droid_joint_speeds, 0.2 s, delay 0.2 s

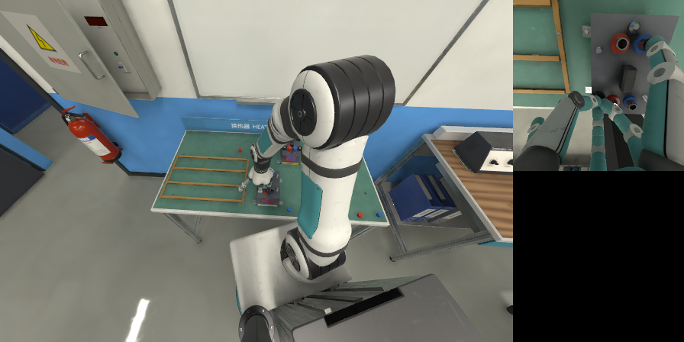R joints -5 13 138 1 29 167, 407 36 109, 0 1 -100, -95 -31 0, 0, tips 0 -6 144, 99 -32 139, 7 4 144, -6 6 144, -100 -33 139. Torso joints 692. Base. Camera 10 168 828, 56 -16 -82, -27 -96 0

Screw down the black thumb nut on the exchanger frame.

[-0.01, -0.08, -0.02, -0.01, 0.10, -0.99, 0.90, 0.000, -0.035, 0.004, 0.039, -0.013, -0.027, 0.018, 0.023, 0.004, -0.014, 0.022, 0.004, -0.029, -0.009, -0.025, 0.001, 0.000, 0.000, 0.00]
